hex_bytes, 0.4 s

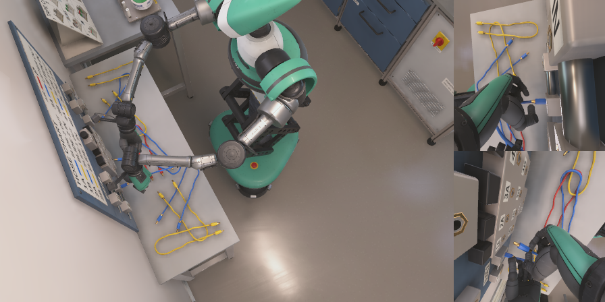R -404 1244 440, 5 40 -91, -15 91 39, 0, tips 19 37 105, 19 52 107, 7 45 63, -10 43 56, -22 42 51. L -398 1280 375, -59 77 22, -63 -62 47, 12, tips 18 -28 106, 17 -66 107, 7 -44 70, -10 -41 64, -22 -39 59. Base. Camera 2209, -2 93 36, 100 2 0

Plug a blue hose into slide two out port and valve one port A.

822801811800800800FFF8008008008008008008008008008008008008008008006687BA5187FC7ED7DBE447F17F27FD8007FD8017FA80081C8008018127FE80080C800800800
